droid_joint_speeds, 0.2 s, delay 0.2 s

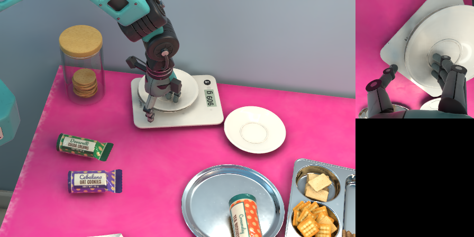R joints -66 57 92 -4 28 -42, 228 503 42, -3 7 -100, -34 94 7, 65, tips 0 -41 122, 19 40 123, 0 39 123, -19 40 123. Camera 987 -111 1090, -50 44 -74, 62 78 5

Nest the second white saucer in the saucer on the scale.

[0.04, -0.01, 0.00, 0.00, 0.01, -0.04, 0.37, 0.000, 0.000, 0.000, 0.000, 0.000, 0.000, 0.000, 0.000, 0.000, 0.000, 0.000, 0.000]
